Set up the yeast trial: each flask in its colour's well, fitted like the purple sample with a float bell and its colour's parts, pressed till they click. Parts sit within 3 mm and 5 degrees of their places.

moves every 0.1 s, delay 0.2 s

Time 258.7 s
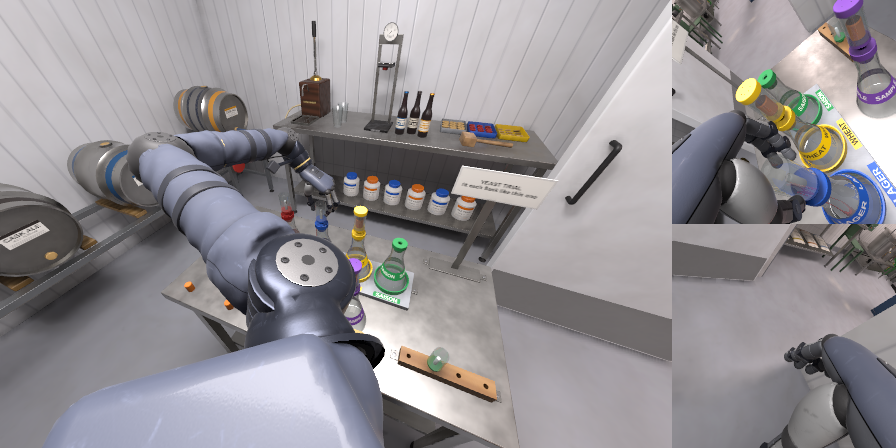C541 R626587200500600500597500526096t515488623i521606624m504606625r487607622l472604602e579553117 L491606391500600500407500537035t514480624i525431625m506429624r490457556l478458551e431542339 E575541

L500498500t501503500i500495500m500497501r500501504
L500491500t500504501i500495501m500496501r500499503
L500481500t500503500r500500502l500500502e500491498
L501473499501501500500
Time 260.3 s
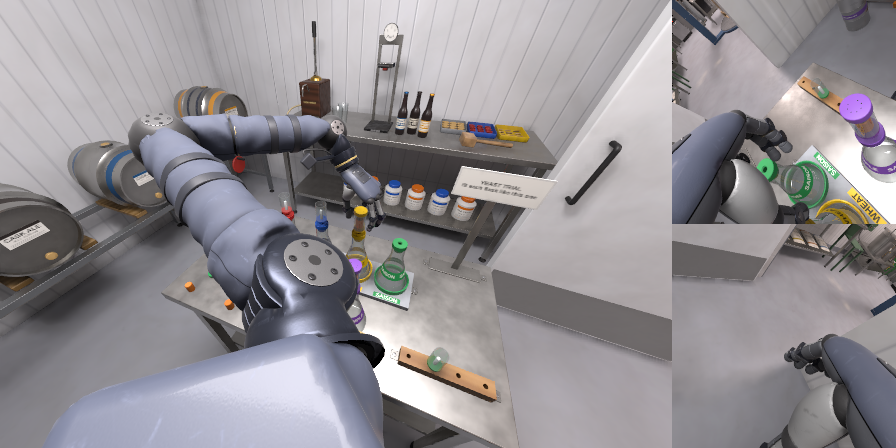C541 R626587200500600500597500526096t515488623i521606624m504606625r487607622l472604602e579553117 L520593360500600501422499562053t515487624i524419626m506419625r490460566l479461559e434535340 E575541

L535523460500507499500
L533524460499507499500
L532525460499507500500
L532526460500506500500
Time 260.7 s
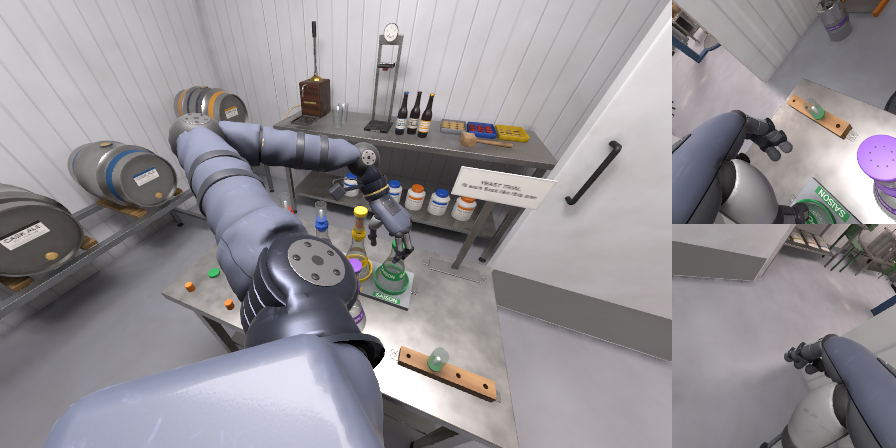C541 R626587200500600500597500526096t515488623i521606624m504606625r487607622l472604602e579553117 L535603342499600501430499571053t515487624i524419626m506419625r490460566l479461559e443537349 E575541

L531527460500505499500
L530527459500504499500
L530527459
L529528459500501499500
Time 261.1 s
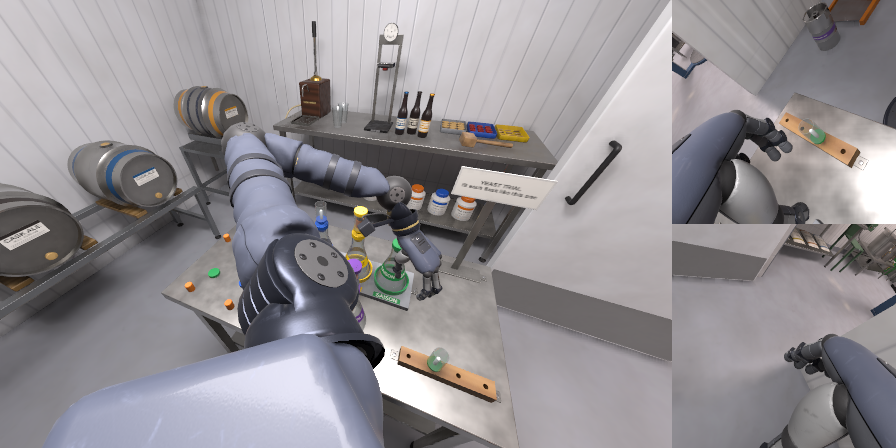C541 R626587200500600500597500526096t515488623i521606624m504606625r487607622l472604602e579553117 L548615325499600500436499577053t515487624i524419626m506419625r490460566l479461559e459544360 E575541

L527529460
L524530463
L521531468
L515528478
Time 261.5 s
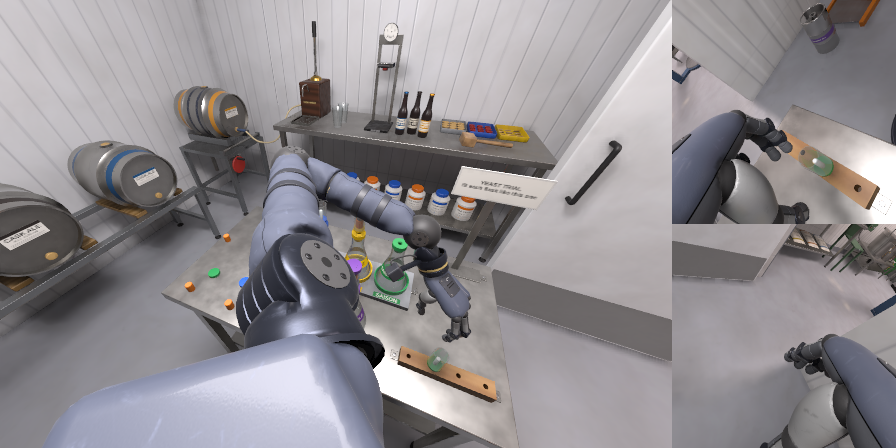C541 R626587200500600500597500526096t515488623i521606624m504606625r487607622l472604602e579553117 L560627308499600500437500578053t515487624i524419626m506419625r490460566l479461559e478558366 E575541

L507522488
L502511496
L500503499
hold
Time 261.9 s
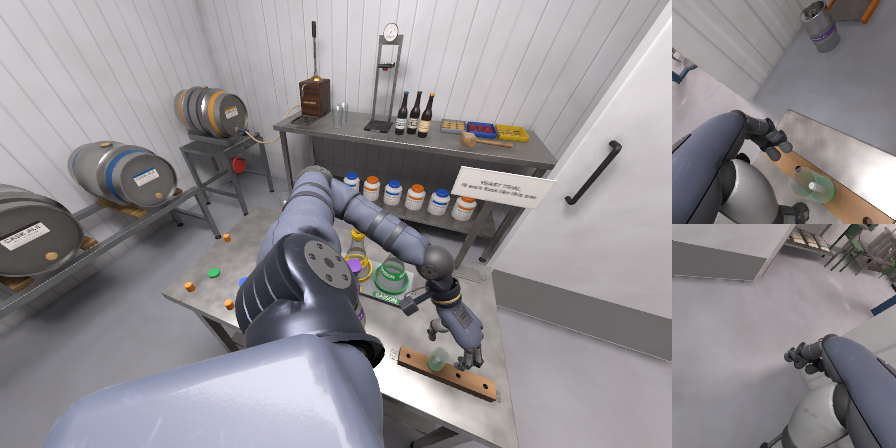C541 R626587200500600500597500526096t515488623i521606624m504606625r487607622l472604602e579553117 L565638299500600500437500578053t515487624i524419626m506419625r490460566l479461559e491570366 E575541

hold
L500509501
L500519501t500499501
L499524501t501495500i500502499m500503499r500500499
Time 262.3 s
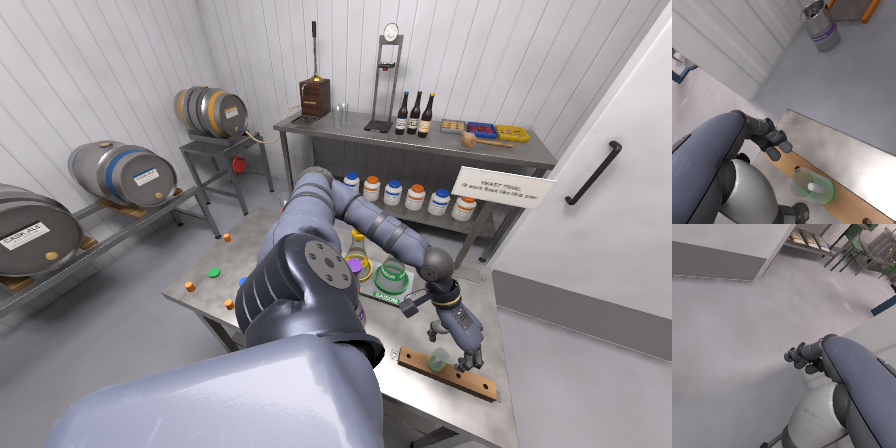C541 R626587200500600500597500526096t515488623i521606624m504606625r487607622l472604602e579553117 L566638299500600500437500578053t515487624i524419626m506419625r490460566l479461559e491570366 E575541

L500524501t500496500i500503500m500504500r499500500
L500519500t500489500i500511500m500511500
L500513499t500489500i500512500m500511500r500500501
Lt500489500i500513500m500512500
